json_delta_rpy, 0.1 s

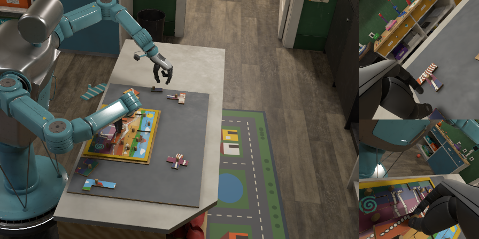R 521 -143 82, 1 1 -100, -50 87 1, 0, tips 15 37 124, 16 60 125, 7 44 69. L 651 243 78, 0 0 -100, -99 13 0, 13, tips 15 -27 125, 15 -66 126, 6 -44 74. Base. Camera 842 -1584 1271, -4 79 -61, 99 10 6

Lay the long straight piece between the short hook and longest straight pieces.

{"right": {"position": {"x": -0.9, "y": -5.1, "z": -7.2}, "rotation": {"roll": -0.2, "pitch": 0.0, "yaw": 1.7}}}
